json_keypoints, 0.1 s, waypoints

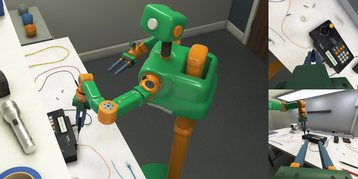R 316 -39 187, 32 94 -10, 94 -33 -9, 35. L 332 304 145, 7 24 -97, 98 17 11, 12. Camera -226 1249 1353, 23 -70 -68, -94 -35 4
{"right": {"points": [277.2, -152.2, 199.2, 290.4, -30.2, 189.8, 341.9, -48.5, 184.8]}, "left": {"points": [324.2, 276.0, 261.6, 347.6, 307.2, 147.0, 316.5, 301.7, 143.5]}}

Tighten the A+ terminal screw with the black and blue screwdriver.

{"right": {"points": [278.0, -152.5, 199.6, 290.2, -30.4, 189.7, 341.8, -48.3, 184.9]}, "left": {"points": [325.6, 275.8, 261.9, 343.7, 303.3, 146.1, 323.9, 305.4, 145.2]}}
